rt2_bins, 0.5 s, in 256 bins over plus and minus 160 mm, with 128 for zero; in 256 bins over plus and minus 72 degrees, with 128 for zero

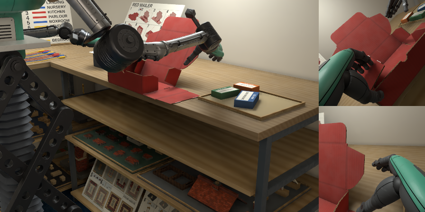R 583 -197 941, 11 73 -68, 99 -1 15, 96, tips 15 -12 123, 21 105 124, 4 106 125, -12 107 121, -28 104 102. L 432 90 901, 39 -22 -89, -78 44 -45, 63, tips 16 -9 125, 20 -89 125, 4 -85 125, -13 -81 121, -27 -83 109. Base. Camera -379 -1084 1205, 62 71 -32, 75 -66 -1

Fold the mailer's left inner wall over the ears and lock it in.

0 125 174 132 130 127 128 0 128 128 128 128 128 128 128 128 128 128 128 128 128 128 128 128 128 128 128 128 128 92 128 129 127 129 127 128 128 128 128 128 128 128 128 128 128 128 128 128
